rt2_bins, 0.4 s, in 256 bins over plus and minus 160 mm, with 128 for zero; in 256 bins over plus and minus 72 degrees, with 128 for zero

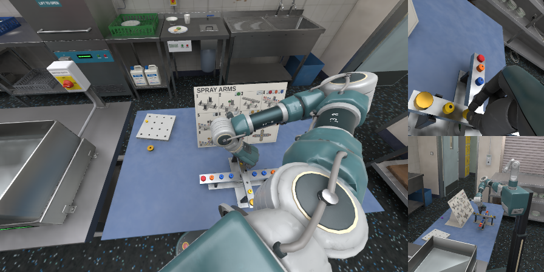R 221 -324 122, -2 -1 -100, -70 -71 2, 0, tips 14 40 124, 17 53 125, 7 44 68, -10 40 61, -21 40 55. Base. Head -35 54. Camera 111 -46 649, 48 -33 -81, -57 -82 0

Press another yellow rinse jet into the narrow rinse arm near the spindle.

0 132 131 141 128 128 130 255 128 127 128 128 129 129 128 128 127 128 128 128 128 128 128 128 128 128 128 128
